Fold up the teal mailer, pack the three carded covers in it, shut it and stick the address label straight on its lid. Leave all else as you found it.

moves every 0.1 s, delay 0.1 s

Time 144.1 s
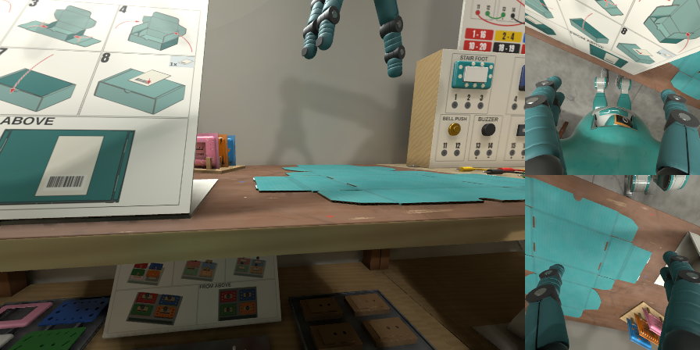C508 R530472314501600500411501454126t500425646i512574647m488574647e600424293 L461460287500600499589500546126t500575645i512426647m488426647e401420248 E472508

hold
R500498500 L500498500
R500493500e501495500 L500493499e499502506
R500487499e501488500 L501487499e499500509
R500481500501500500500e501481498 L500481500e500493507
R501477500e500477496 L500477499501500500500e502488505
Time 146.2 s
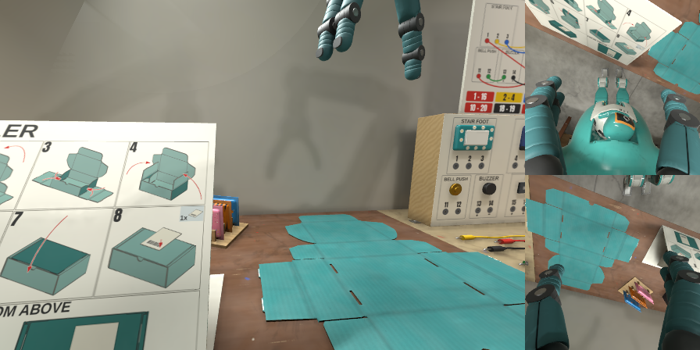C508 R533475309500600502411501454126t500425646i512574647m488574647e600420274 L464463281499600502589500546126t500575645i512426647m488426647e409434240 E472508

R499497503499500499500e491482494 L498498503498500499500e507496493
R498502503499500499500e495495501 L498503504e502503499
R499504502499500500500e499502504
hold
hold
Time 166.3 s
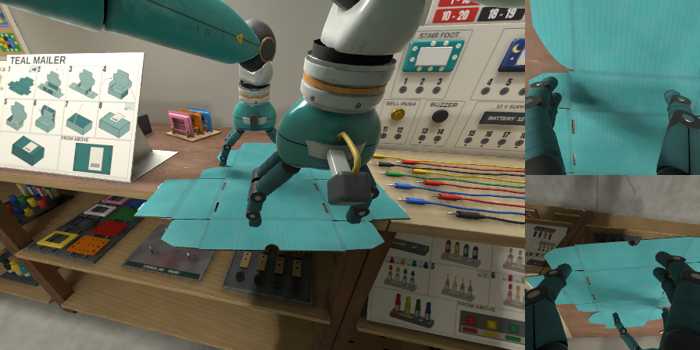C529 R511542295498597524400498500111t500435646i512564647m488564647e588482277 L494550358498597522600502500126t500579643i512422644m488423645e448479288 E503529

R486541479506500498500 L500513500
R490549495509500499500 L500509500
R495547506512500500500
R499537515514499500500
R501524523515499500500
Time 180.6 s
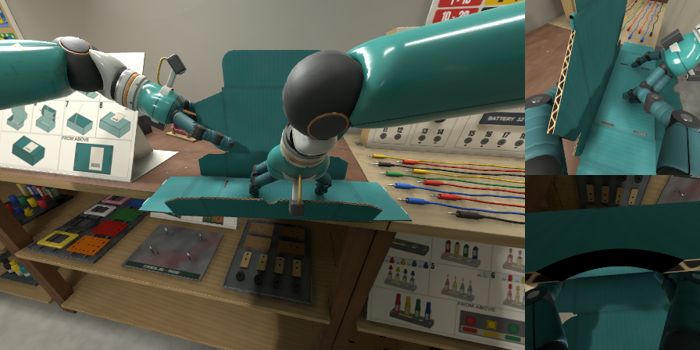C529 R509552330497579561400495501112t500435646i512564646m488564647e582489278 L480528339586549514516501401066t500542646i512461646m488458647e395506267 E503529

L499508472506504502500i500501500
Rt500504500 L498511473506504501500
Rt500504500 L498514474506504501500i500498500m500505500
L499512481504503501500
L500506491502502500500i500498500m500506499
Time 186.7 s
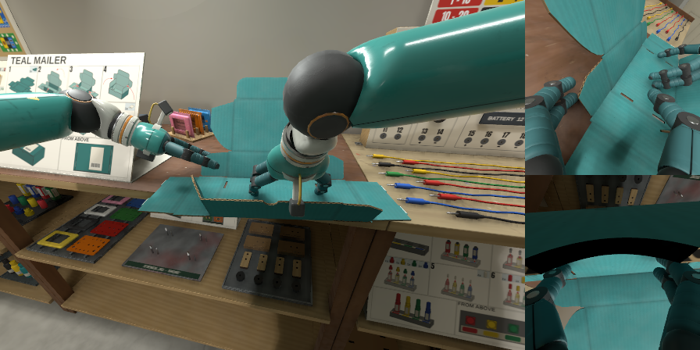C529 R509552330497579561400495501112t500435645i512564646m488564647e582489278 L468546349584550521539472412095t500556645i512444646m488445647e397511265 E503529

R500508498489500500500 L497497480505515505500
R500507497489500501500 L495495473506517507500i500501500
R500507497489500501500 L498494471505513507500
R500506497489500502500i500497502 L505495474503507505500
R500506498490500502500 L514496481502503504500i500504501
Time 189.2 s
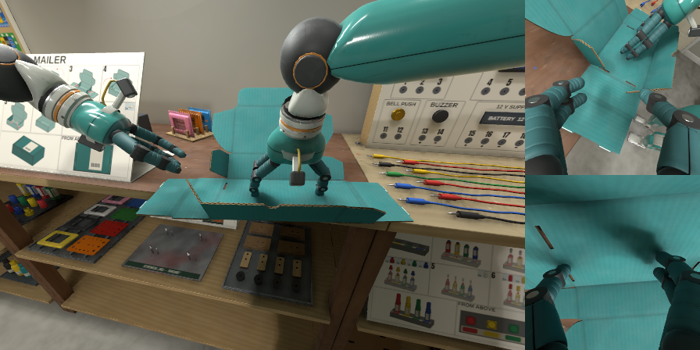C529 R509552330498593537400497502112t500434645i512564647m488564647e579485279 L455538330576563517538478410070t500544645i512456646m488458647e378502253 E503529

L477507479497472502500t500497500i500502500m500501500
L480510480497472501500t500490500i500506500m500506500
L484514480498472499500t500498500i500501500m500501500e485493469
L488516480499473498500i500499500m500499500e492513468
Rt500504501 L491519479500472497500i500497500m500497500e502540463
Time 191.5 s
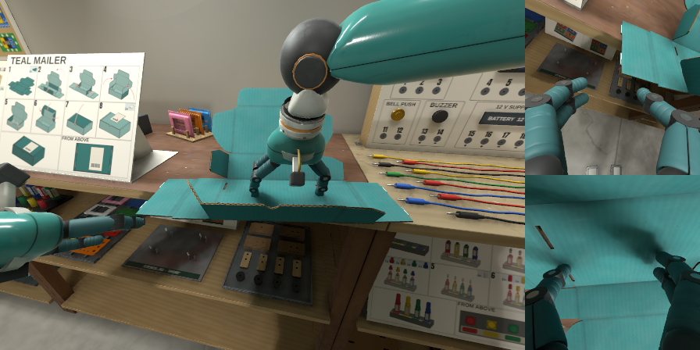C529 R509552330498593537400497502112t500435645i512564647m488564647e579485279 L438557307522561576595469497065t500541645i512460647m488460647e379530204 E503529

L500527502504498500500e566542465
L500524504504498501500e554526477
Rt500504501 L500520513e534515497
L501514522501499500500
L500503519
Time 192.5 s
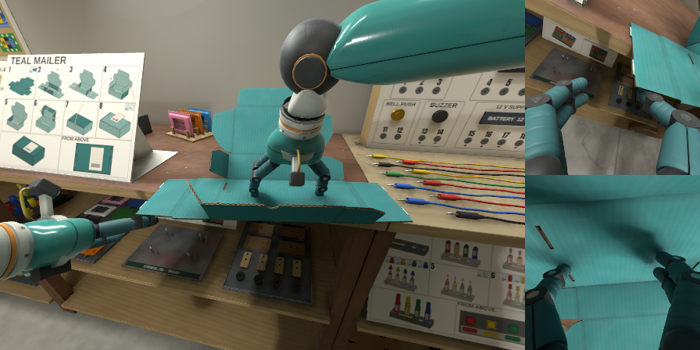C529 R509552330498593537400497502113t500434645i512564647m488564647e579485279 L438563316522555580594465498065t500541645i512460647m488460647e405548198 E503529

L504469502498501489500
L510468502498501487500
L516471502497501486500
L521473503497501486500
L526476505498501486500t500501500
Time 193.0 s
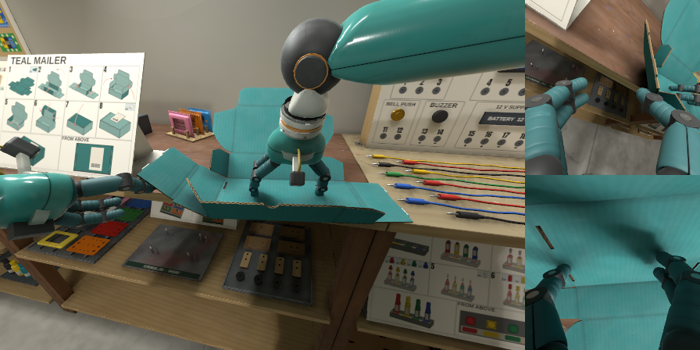C529 R509552331497593537400496502113t500435645i512564647m488564647e579485279 L443547317536552577584446498064t500541645i512460647m488460647e401546205 E503529

L530480507498501486500
L532485510498502487500
L532488514498502490500t500502500
Ri500499499 L531492517498502494500e522504526
L530495519498501496500
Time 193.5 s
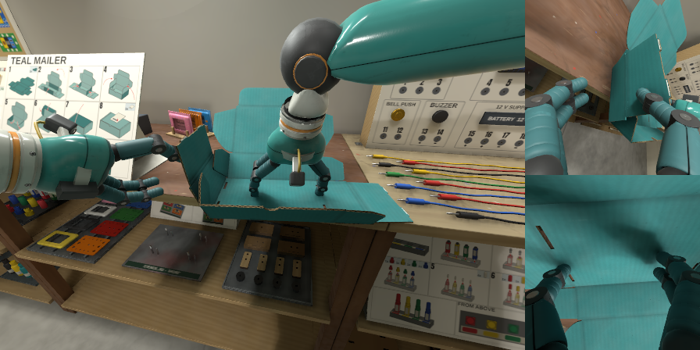C529 R509552330497593537400496502113t500435645i512564647m488564647e579485279 L459538322549546574570429498064t500541645i512460647m488460647e409548215 E503529

L529501518498501500500
Ri500501500 L528506515498502504500t500502500
L526511512499502506500
L524513510499502507500
L520514507498501508500
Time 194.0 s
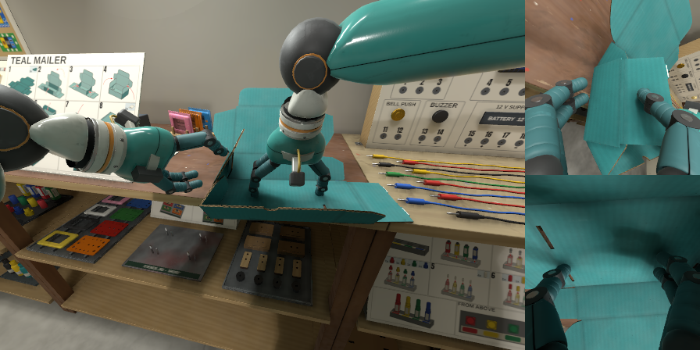C529 R509552330498593537400497502113t500434645i512565646m488564647e579485279 L474540330549549572572431498065t500542645i512460647m488460647e419549228 E503529

L517515505498501509500
L512512503
hold
Rt500503501m500502499 L495501498499500499500t500499501
L482492494499499495500t500498501
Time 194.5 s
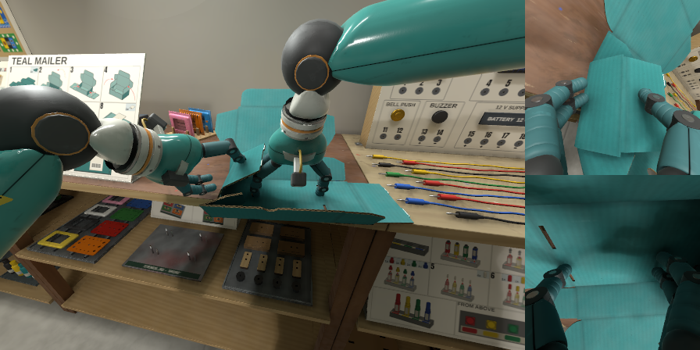C529 R510552331498593537400497502111t500436645i512565646m488562647e579485279 L479543332546553571577436498067t500544645i512460647m488460647e423548232 E503529

Rm500502499 L468486488501498493500e482502481
Rt500503502 L460487482502499492500t500497500e477502473
L454493477502498496500
L453499475503497500500
Rt500504501m500499500 L456506474503497504500
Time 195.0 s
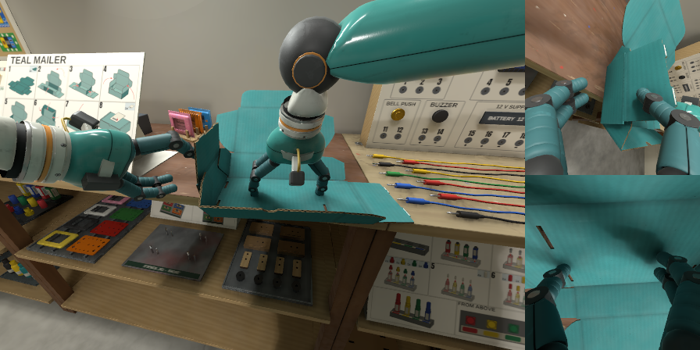C529 R509552330498593537400497502114t500434646i512565646m488565646e579485280 L460538322549547573570429499064t500541646i512460647m488460647e412549220 E503529

L460512473502498506500t500501500
L474509482
hold
L499501500
L501501501
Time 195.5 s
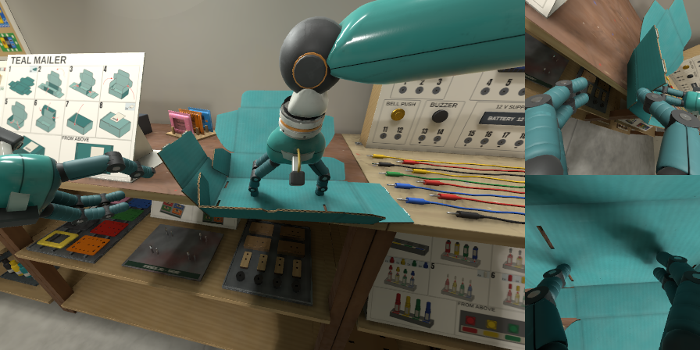C529 R509552330498593537400497502113t500434646i512565646m488564646e579485280 L446541313545548576574433498065t500542646i512460647m488460647e402546204 E503529

R500504498 L500499501499500502500t500503500i500497500m500496500
R500489496 L497482503493502512500t500512500i500488500m500488500
R499470495t500504500e508482500 L494462506487504523500t500517500i500483500m500483500e474475573
R504457495t500500499e512474499 L501453510484505526500e479462596
R511458492499500501500t500498499e516475497 L515456512484505524500e496454602
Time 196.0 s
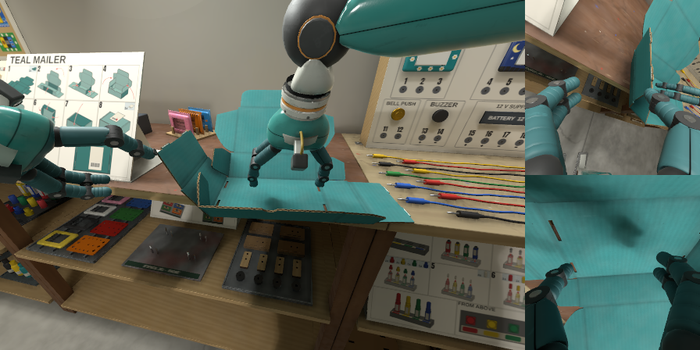C529 R509543329496593537400495502109t500438646i512565646m488564646e580481280 L445531314535565567587451502091t500555646i512447647m488447647e396542219 E503529

R516463490498501502500t500497499e520479495 L525460513484505522500e513449597
R521474488498508508500 L530465514483506521500e524444587
R526488487497515515500 L532471514483508520500e519431573
R529498485496520520500 L534477513484508519500e514421560
R532500484494524523500 L538483514485506517500e524428548
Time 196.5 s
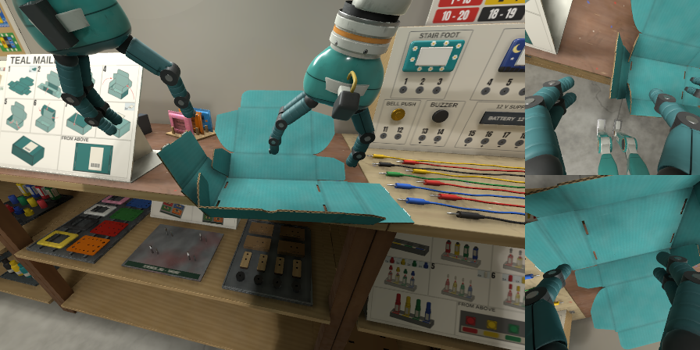C529 R520529323487593534404480517112t500435645i512565646m488564646e594473274 L458513321510591541599489500099t500559646i512442647m488442647e401513267 E503529

R533502484491526526500 L544492514488505512500e536445536
R533505485489526526500 L550504513e535462525
R532509487487526526500 L552516512498501501500e531473517
R529510490485525525500 L554528511e532478513
R527513492484525525500 L550539510501501499500e533490508
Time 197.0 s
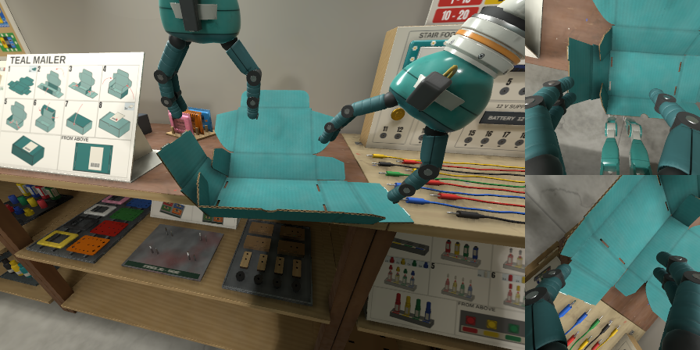C529 R536531315460587529441451564112t500435645i512565646m488564646e619479255 L483515328497596527600504496099t500559646i512442647m488442647e417485285 E503529

R526517493482524525500 L535553509
R524520495480522524500 L519560507
R522523497478521523500 L507560506
R520525499477520523500 L502553505
R518528501475519523500 L500542503
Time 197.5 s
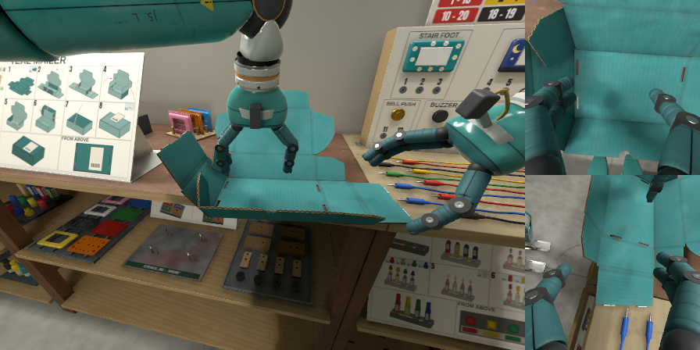C529 R548541312435573521496468595112t500435645i512565646m488564646e628486238 L496543332497596527600504495099t500559646i512442647m488442647e429490286 E503529

R510528502478515519500 L500530500
R489519502491505510500 L501519499
R474509501502498502500 L500511500
R480504500 L499509500
R494502501501499499500
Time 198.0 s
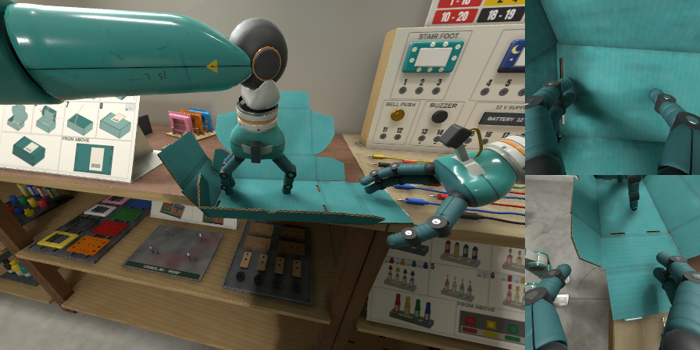C529 R545550313423561517513489599112t500435645i512565646m488564646e625498238 L496553333499596528600503495099t500559646i512442647m488442646e430496284 E503529

hold
R500500501 Lt500501500
R497498503501500500500t500506500i500493500m500494500
R489495508503500499500 L498509500t500502500
R483491514505500499500i500494500m500494500e495496513 L498510500m500501501
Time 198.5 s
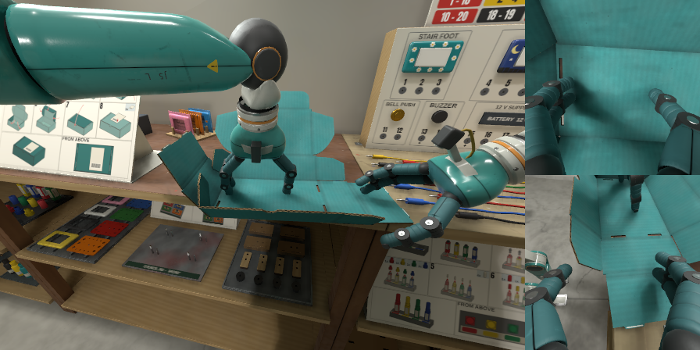C529 R544550313423562517513488598106t500438645i512561646m488561646e625499239 L496553333499596528600503495099t500558645i512442647m488441646e430496284 E503529

R488485520506501499500i500496500m500496500
R497481524506502498500t500501500 Lt500502500
R499480525505504498500t500499501i500498501
R495482522504506498500t500504501i500494501m500495501
R488487515503508499500t500511502i500490501m500490501 Lt500502500
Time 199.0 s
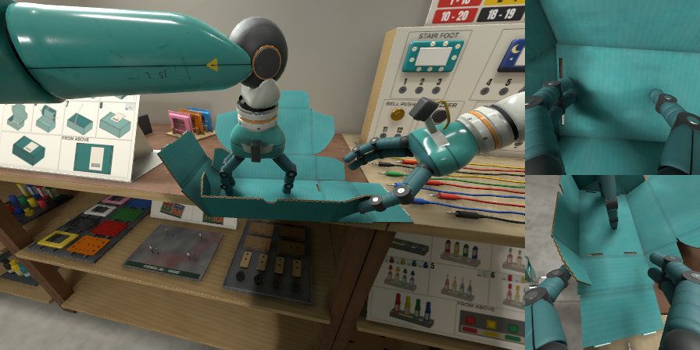C529 R539542324426562526516478596100t500439645i512556646m488556646e622495245 L496553333499596528600503495099t500558645i512442647m488442646e429496285 E503529

R482492509503509499500t500514502i500490501m500489501
R478498502502508499500t500501500i500504500m500503500 Lm500501502
R479502498501506500500t500497498
R486504497t500494498
R500503498499501501500t500496498 Lt500503500
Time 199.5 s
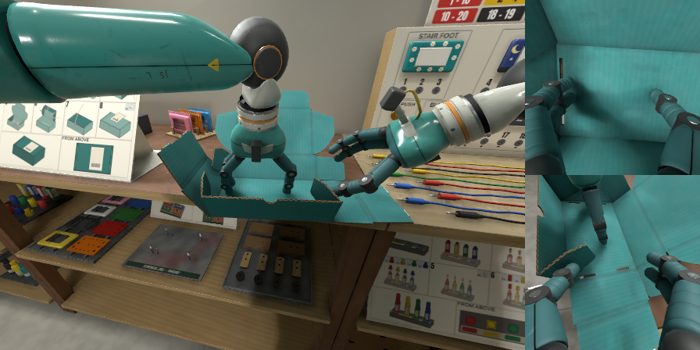C529 R530540326431562538528475593091t500445646i512554647m488553647e621492249 L496553333498596528600503495099t500559645i512442647m488442647e430496285 E503529

R524501500496497502500t500497499 Lm500501501
R541499506493495504500
R538495520488497509500
R526495529485500512500t500501501 Lm500501500
R523502529483501512500
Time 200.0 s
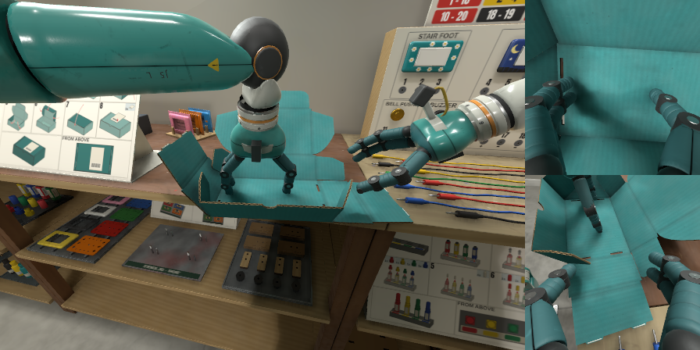C529 R543539331424559526526490596096t500442645i512555647m488555647e621494247 L496553333498596528600503495099t500559645i512442647m488442647e430496285 E503529

R521512524483501511500
R512520524485502509500 Lt500502501
R502523525487503507500
R487519520489504505500
R476511512491505503500 Lt500503500
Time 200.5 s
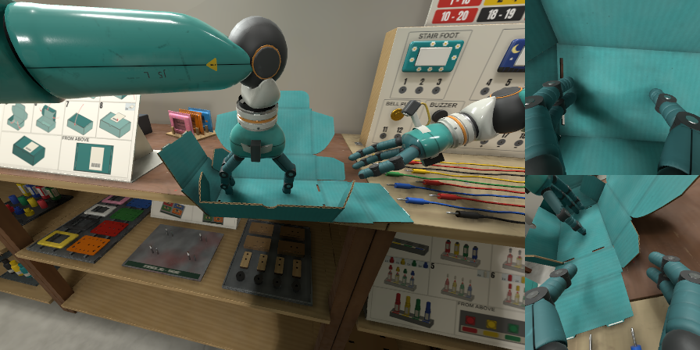C529 R548546343415551513527521594094t500443646i512555647m488555647e605501261 L496553333499596528600503494099t500559646i512442647m488442647e429496285 E503529

R474504504494504501500e494500503
R479499498498502500500
R487497494501500499500 Lm500500501
R493497490503499497500
R497493484505497495500
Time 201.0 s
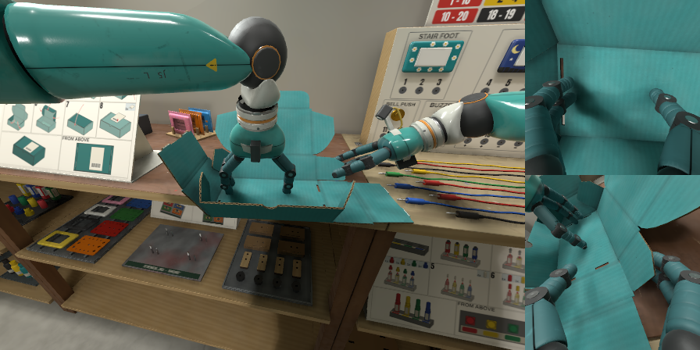C529 R537546343415551513530527591095t500443646i512556647m488555647e601502263 L496553333499596528600503494100t500559646i512442647m488443647e429496285 E503529

R496490477505495493500 Lt500502499
R495489474505495493500i500499500
R492490476503497494500
R485492484502498495500i500497500
R478496493500498496500i500496500e499490505 Lt500503500
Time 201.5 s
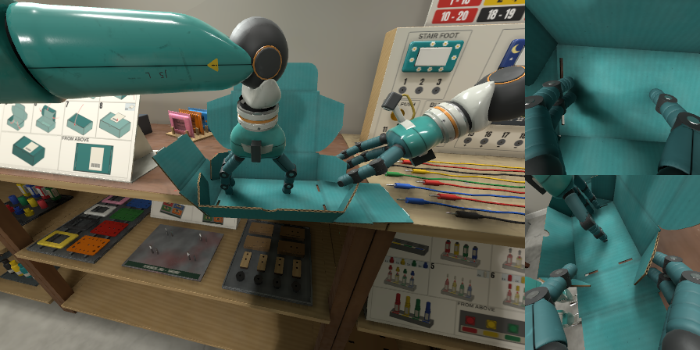C529 R535542330421559513528516595096t500443646i512558646m488555647e613497256 L496553333499596528600503495099t500559645i512442647m488442647e430496285 E503529

R473499502499500498500i500496500e490494513
R472502509498501500500
R476504510497501501500
R483504510498501500500i500497501
R492503507499501500500
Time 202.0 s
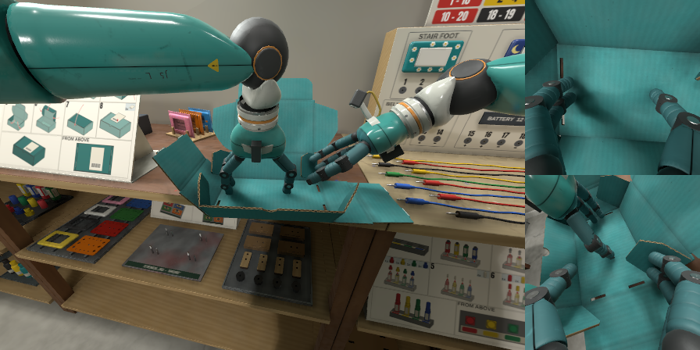C529 R522542332422561512529518594094t500443646i512555646m488555647e608496261 L496553333498596528600503495100t500559645i512442647m488442647e430496285 E503529

R501502503
R520498500499501502500i500500501 Lm500499500
R537495498499501504500i500501500 Lm500499500
R530496499 Lm500499500
Ri500502499
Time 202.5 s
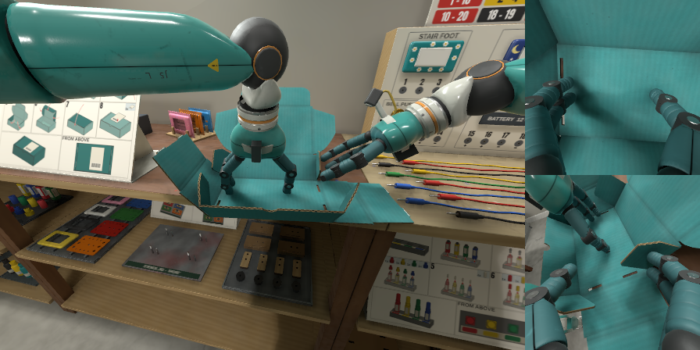C529 R530541332420559513530520593094t500443646i512553647m488555647e610496259 L496553333499596528600503495100t500559645i512442647m488442647e430496285 E503529

hold
R500501501
hold
R502501502499501501500t500497500i500503500m500504500 Lm500500501
R511500507496504505500t500489500i500512500m500512500
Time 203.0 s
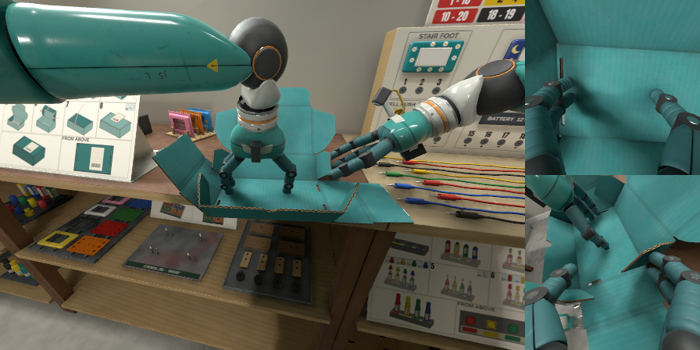C529 R531540332420559513530520593095t500443646i512555646m488555647e611496258 L496553333499596528600503495100t500559645i512442647m488442646e429496285 E503529

R523498513492507509500t500483500i500518500m500519499 Lt500503501
R527498514492507510500t500477495i500524494m500524494
R522499512493506509500t500476490i500525488m500526488
R509503514492507510500t500474482i500528483m500528483
R496507517491508511500t500480484i500521486m500521486e486509508
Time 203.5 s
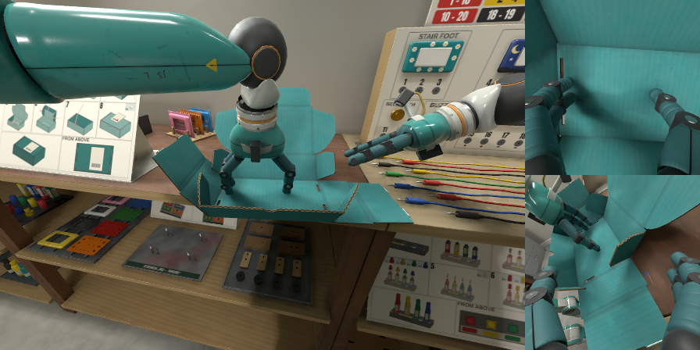C529 R542539338414548515535537586126t500414639i512585639m488586640e610499257 L496553333499596528600502494099t500559646i512442647m488442647e429496285 E503529

R491508517491508510500i500513492 Lt500503499
R491506515492507508500i500505497 Lm500499500
R480501509493503507500
R466497504494498506500
R461499501496495504500
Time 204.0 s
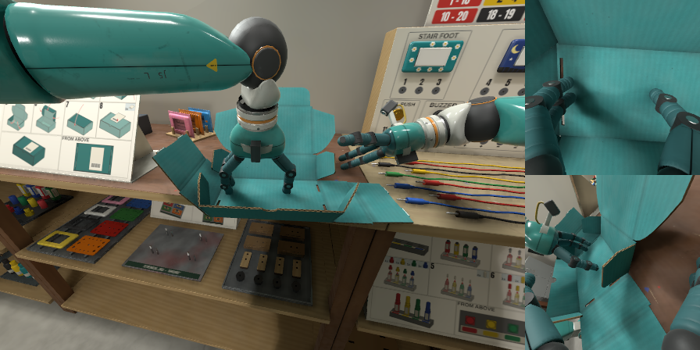C529 R534540345408536517536555576126t500398626i512603629m488602629e602504261 L496553333499596528600503495100t500559646i512442647m488442646e429496285 E503529

R465501500498494502500
R477500494501493500500m500501499
R489499487503493498500
R498498485504494497500 Lm500499501
R500498485505495497500
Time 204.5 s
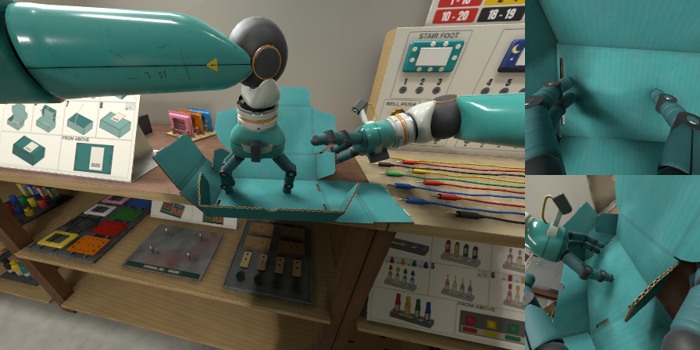C529 R521538340407536507527554580126t500398626i512603629m488602629e596505265 L496553333499596528600503495100t500559646i512442647m488442646e429496285 E503529

R499500486505495498500
R499501487505494498500e508496496
R499502487504494498500
R500503487504494497500
R500505487504494497500i500498501
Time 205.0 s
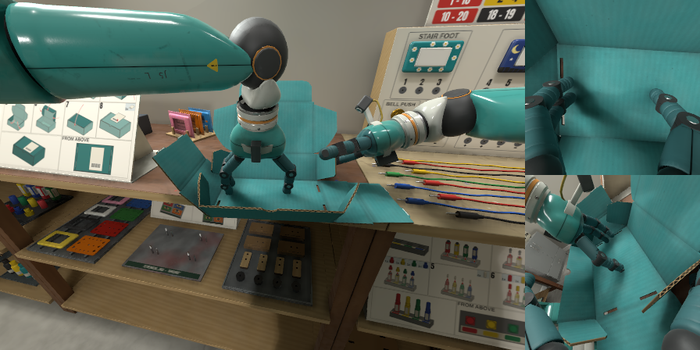C529 R521539332408540502521545587126t500398626i512604627m488602629e601504262 L496553333499596528600503495100t500559646i512442647m488442647e430496285 E503529

R500505488505494498500
R501505491505494498500i500497502
R502505494505493498500
R504509494507491498500
R506513494511489498500
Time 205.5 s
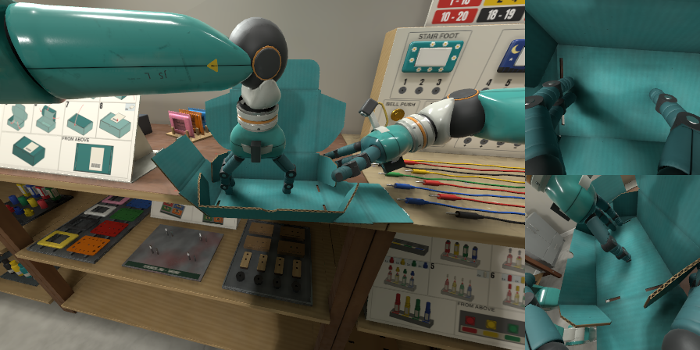C529 R523541327410544497514534593126t500398626i512602629m488602629e604504260 L496553333499596528600503495100t500559646i512442647m488442647e429496285 E503529

R507515494512488499500
R507514496512489501500
R505513498511493501500
R502511499509496500500
R498509502507500500500
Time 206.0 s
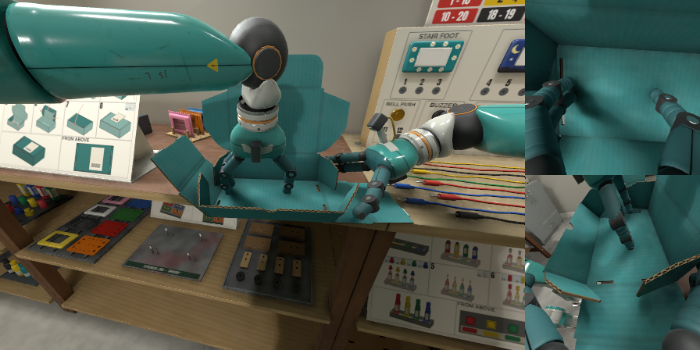C529 R526548325411546493498513599126t500398626i512602629m488602629e602507259 L496553333499596528600503495100t500559646i512442647m488442647e430496285 E503529

R494508504506504500500i500501500
R492506506504507500500i500501499
R492504508502509500500
R494502507501506500500
R497501504
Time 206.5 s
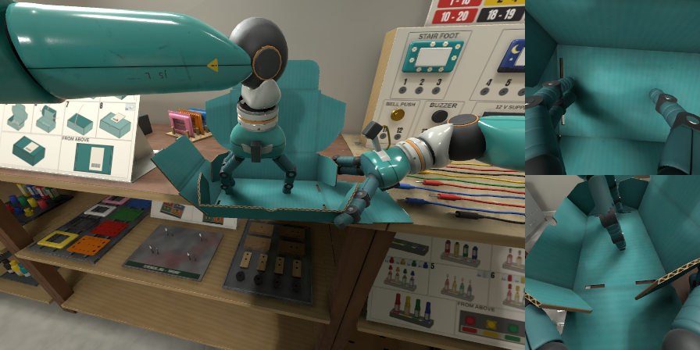C529 R523550327411546506509504600126t500398625i512602629m488602629e604510256 L496553333499596528600503495100t500559646i512442647m488442647e430496285 E503529

Lt500503499
hold
R499501501500500500500m500496502
Rm500487508 Lt500503500
R500500502m500487508
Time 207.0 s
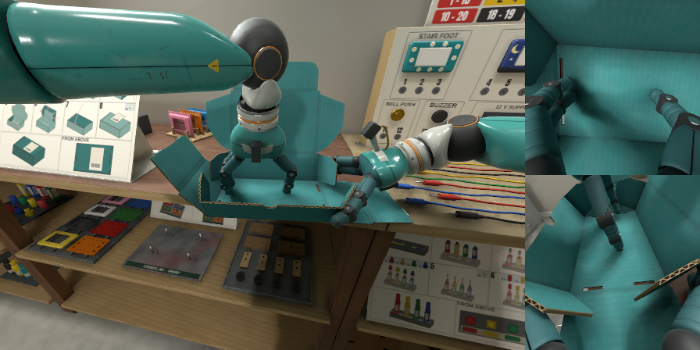C529 R523550328411546507510504599126t500398625i512601629m488598631e604510256 L496553333498596528600503495100t500559645i512442647m488442647e430496285 E503529

R501499503501499499500m500488508
R502499503m500494504
R503499503501499498500t500503503i500497502m500499501
R503498503501499498500t500512509i500491507m500491504
R503498503t500520513i500484511m500482507
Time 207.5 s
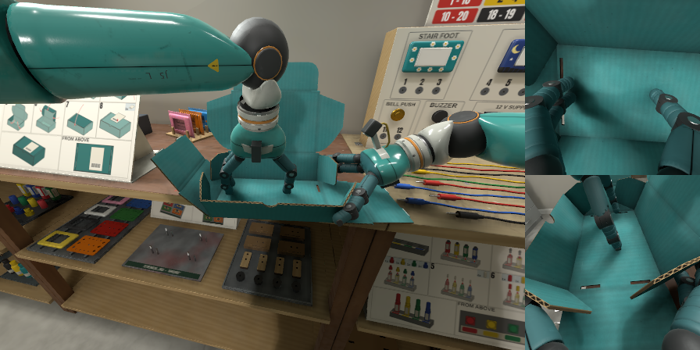C529 R524550329412547506508502600126t500399627i512600630m488587638e604509256 L496553333499596528600503495100t500559645i512442647m488442647e430496285 E503529

R503499503501499499500t500521512i500482511m500478508
Rt500519510i500483509m500478508 Lt500503501
R500501501500500499500t500523510i500480507m500471509
Rt500523510i500483506m500469509
Rt500521509i500480507m500469508
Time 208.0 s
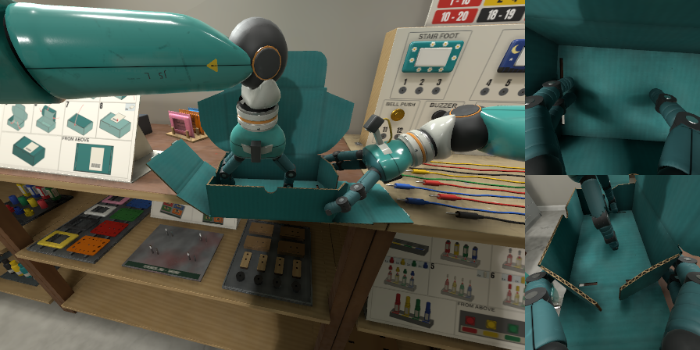C529 R525549330413548506508501600126t500421640i512574644m488572645e604508257 L496553333499596528600503494099t500559646i512442647m488442647e429496285 E503529

Rt500517507i500487505m500476505
Rt500509504i500494503m500483504
Rt500505503i500498501m500489503 L499508500t500500499i500503500m500503500
Rt500502501i500499500m500496501 L499488498t500490499i500512500m500511500
Rt500501500i500499500m500501500 L499462496t500489500i500512500m500512500
Rt500500499i500502500m500502500 L498438494t500490500i500512500m500512500
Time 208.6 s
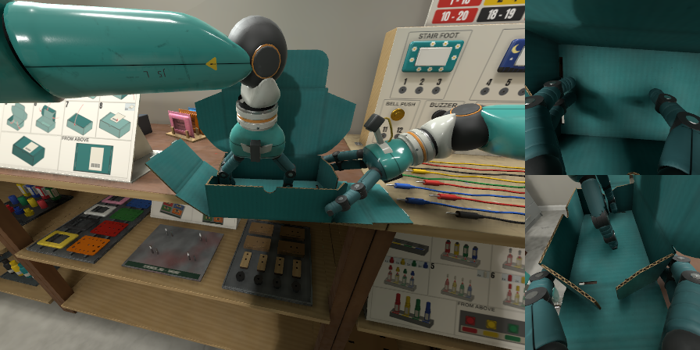C529 R525548330413548506507502600126t500418641i512572646m488572646e604508257 L496552332498596527600503495094t500557646i512446647m488445647e429495285 E503529

Rt500498498i500503500m500503500 L493434490501499499500t500494500i500512500m500512500e490471505
R500502500i500503500m500503499 L476451487505497494500t500496500i500512500m500512500e465487496
R500502501500500500500 L457469486512496489500t500495500i500512500m500512500e438501484
R499502501 L443484485516494485500t500493500i500510500m500511500
R499501502t500501500 L435491484518493481500t500491500i500505500m500505500
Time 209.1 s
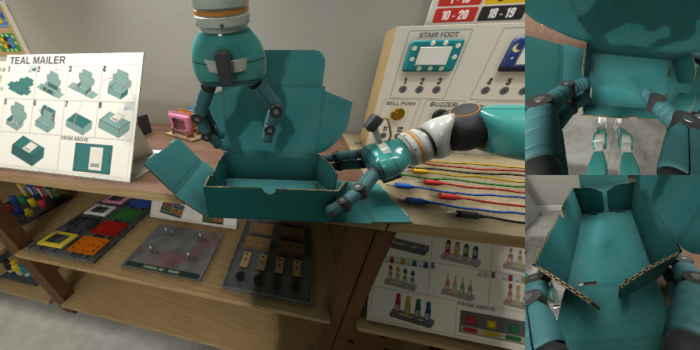C529 R525548330413548506508501600126t500414638i512578645m488576645e604508257 L486524327505593537600495498063t500545646i512465647m488464647e413486284 E503529

L435500484517494480500t500489500i500504500m500505500
R500501501 L440508487516495481500t500494500m500502500
R500502501t500497499i500497502 L446514490514496483500t500487497i500512497m500513497e438497424
R500502502t500502502i500493503m500495502 L451520492513497484500t500497500i500501500m500501500e451491426
Rt500508505i500489504m500491504 L456525493511498485500t500489498i500507499m500507499
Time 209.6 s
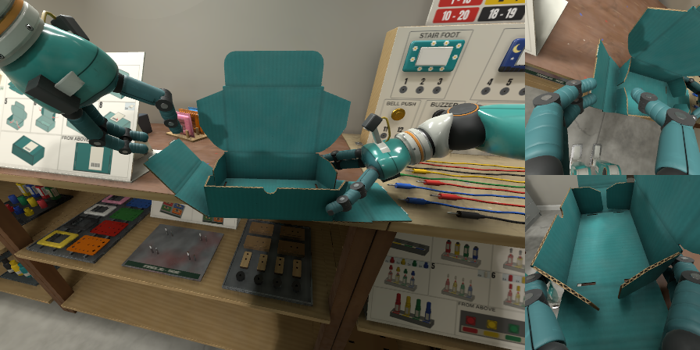C529 R525549331413549506508501600126t500413637i512578645m488577645e604508258 L454523320529571565592461502041t500532645i512474646m488473646e371489250 E503529

R500502501t500510505m500491503 L458529493510498485500t500501501i500495501m500495501
Rt500507504i500494503m500495502 L467532495509499488500
R499502502500499500500t500503502i500498501m500498501 L487542497505500493500e502539470
Rt500501501i500499500m500499501 L505547501e515560484
R500502503t500500501i500499500m500500501 L514545505e525565490
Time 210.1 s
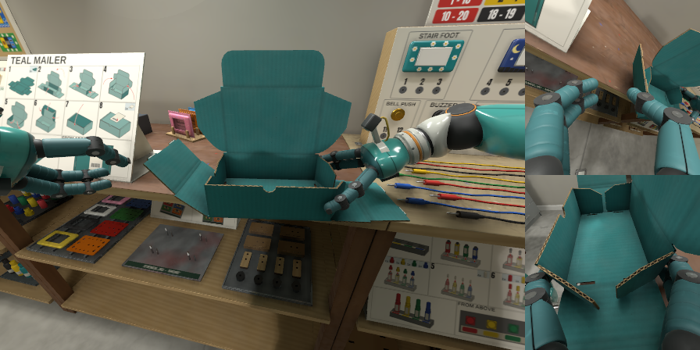C529 R525548331413548506507501600126t500416639i512573647m488571647e603508259 L437539318541551576581441496039t500528645i512473646m488473646e361495222 E503529

Ri500500499 L514536506e525552493
Rt500501500m500501499 L508519503e516528497
Rt500501500 Le505509499
Ri500500501 L500500500
hold
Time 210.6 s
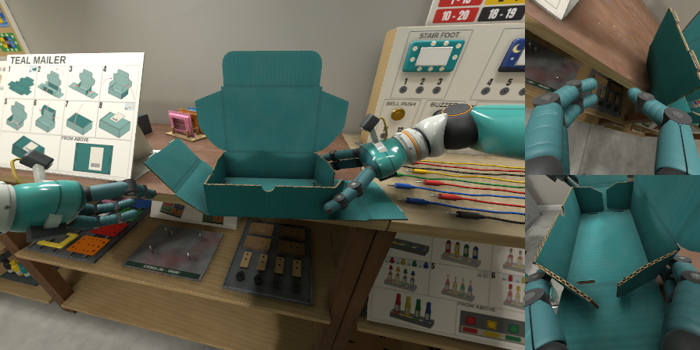C529 R525549332413548505507501600126t500413638i512574646m488573647e602508259 L442553319541550576581441496040t500529645i512472646m488472646e370516219 E503529

Rt500500501
Ri500497501
Rt500501500
Rm500501500
L504492500500499500500
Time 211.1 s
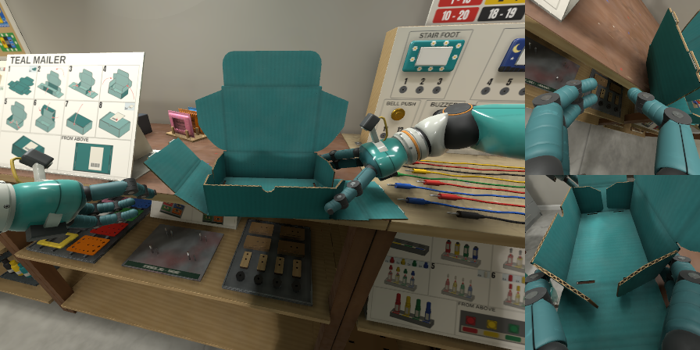C529 R525549332413548506507501600126t500412638i512575646m488573647e602508259 L442553320541551576581441496040t500529645i512472646m488472646e370516219 E503529

L513473501e506507506
L521463503499499498500
L526469506498500492500
L529479512498501488500
L533485518498502489500
